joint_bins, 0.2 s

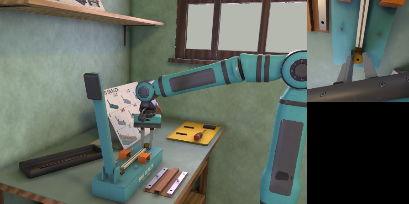R joints -15 -9 116 0 72 67, 538 126 886, 0 0 -100, 79 61 0, 22. Camera -184 1004 1305, 61 -77 -21, -78 -63 3

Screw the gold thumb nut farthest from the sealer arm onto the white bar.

128 128 128 127 128 210 0
